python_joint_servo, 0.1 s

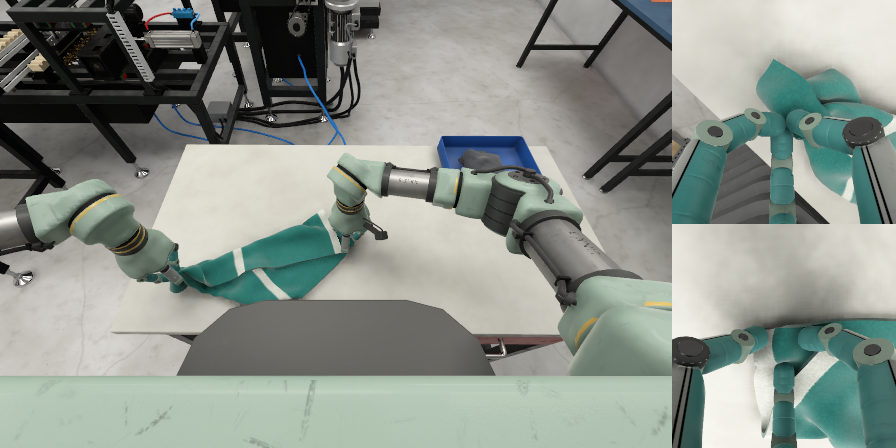R joints 63 16 -90 88 -147 99 115, 464 -29 856, 1 0 -100, -33 94 -1, 28, tips 0 -23 146, 19 11 145, -19 11 145. L joints 70 73 -98 127 -137 86 28, 333 352 926, 0 0 -100, 100 -8 0, 1, tips 0 11 144, 6 -4 143, -5 -5 142. Torso joints 484. Base. Head 0 57. Camera 94 3 1506, 54 0 -84, 0 -100 0
right.servo_j([1.092, 0.273, -1.562, 1.538, -2.570, 1.730, 2.001])
right.gripper.move(0.028)
right.move_thumb(0.000, -0.023, 0.146)
right.move_index(0.019, 0.011, 0.145)
right.move_middle(-0.019, 0.011, 0.145)
left.servo_j([1.220, 1.270, -1.706, 2.214, -2.390, 1.501, 0.494])
left.gripper.move(0.001)
left.move_thumb(0.000, 0.011, 0.144)
left.move_index(0.006, -0.004, 0.143)
left.move_middle(-0.005, -0.005, 0.142)
torso.move(0.484)
base.move(0.000, 0.000, 0.000)
head.move(0.000, 1.000)

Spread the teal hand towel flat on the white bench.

right.servo_j([1.085, 0.275, -1.564, 1.530, -2.569, 1.724, 1.998])
right.gripper.move(0.040)
right.move_thumb(0.000, -0.026, 0.146)
right.move_index(0.022, 0.013, 0.146)
right.move_middle(-0.021, 0.012, 0.147)
left.servo_j([1.221, 1.270, -1.706, 2.213, -2.389, 1.502, 0.493])
left.gripper.move(0.016)
left.move_thumb(0.000, -0.009, 0.131)
left.move_index(-0.016, 0.010, 0.124)
left.move_middle(0.017, 0.010, 0.123)
